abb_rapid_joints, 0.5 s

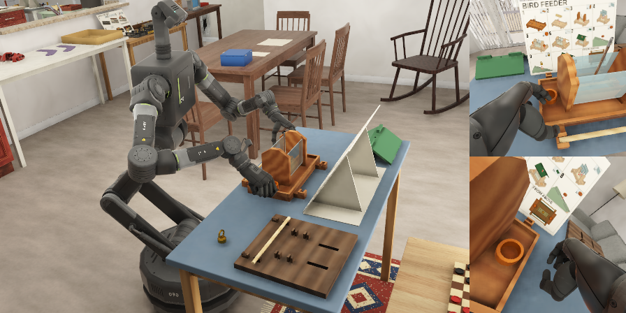R joints 30 64 -43 115 27 -67 66, 468 -345 29, 7 -1 -100, 96 -28 7, 4, tips 17 33 107, 18 61 108, 6 43 74, -10 40 66, -21 39 59. L joints 32 21 -36 109 33 -69 51, 486 15 69, -5 -53 -85, -100 9 0, 55, tips 15 -12 125, 24 -81 126, 6 -82 125, -10 -40 66, -21 -39 60. Torso joints 272. Base. Camera 740 -1654 860, -24 86 -44, 97 23 -8
T_ROB_R: MoveAbsJ [29.5,63.9,-42.8,115.0,26.7,-66.9,65.7], vmax, fine, tool0;
T_ROB_R: g_MoveTo 4.2;
T_ROB_R: Set_thumb [17.3,32.6,106.7];
T_ROB_R: Set_index [18.3,60.6,107.7];
T_ROB_R: Set_middle [6.1,43.1,74.3];
T_ROB_R: Set_ring [-9.7,40.0,66.0];
T_ROB_R: Set_little [-21.5,39.3,59.5];
T_ROB_L: MoveAbsJ [31.9,21.1,-36.3,108.5,32.8,-69.4,51.0], vmax, fine, tool0;
T_ROB_L: g_MoveTo 55.0;
T_ROB_L: Set_thumb [15.1,-11.8,124.7];
T_ROB_L: Set_index [24.1,-81.5,125.5];
T_ROB_L: Set_middle [5.8,-82.1,125.4];
T_ROB_L: Set_ring [-10.1,-40.0,66.0];
T_ROB_L: Set_little [-21.2,-38.7,60.0];
Set_torso [272.0];
Set_base [0.0,0.0,0.0];

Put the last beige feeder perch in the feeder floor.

T_ROB_R: MoveAbsJ [30.8,69.9,-40.2,107.4,37.1,-58.9,57.1], vmax, fine, tool0;
T_ROB_R: g_MoveTo 10.1;
T_ROB_R: Set_thumb [17.3,28.6,106.7];
T_ROB_R: Set_index [17.2,65.2,107.7];
T_ROB_R: Set_middle [6.0,43.2,74.4];
T_ROB_R: Set_ring [-9.8,39.9,66.1];
T_ROB_R: Set_little [-20.9,39.4,58.7];
T_ROB_L: MoveAbsJ [31.9,21.1,-36.4,108.4,32.8,-69.4,51.1], vmax, fine, tool0;
T_ROB_L: g_MoveTo 55.2;
T_ROB_L: Set_thumb [15.1,-12.1,124.7];
T_ROB_L: Set_index [24.1,-81.6,125.5];
T_ROB_L: Set_middle [5.8,-82.2,125.4];
T_ROB_L: Set_ring [-10.2,-40.2,65.4];
T_ROB_L: Set_little [-20.9,-38.6,60.0];
Set_base [-0.1,0.1,0.0];
